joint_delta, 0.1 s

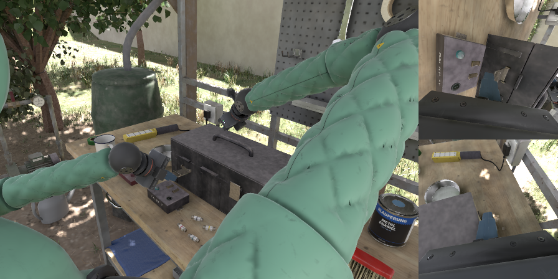R joints -49 140 32 97 -74 18 2, 943 -290 172, 60 32 -73, 62 -77 18, 0. L joints 61 28 -67 120 -142 71 -48, 720 -113 84, 57 -51 -65, 48 -43 76, 0. Torso joints 656. Camera -60 -255 602, 90 2 -43, 4 -100 2

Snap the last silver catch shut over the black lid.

R502501499502499499503500 L523489511494520514499500
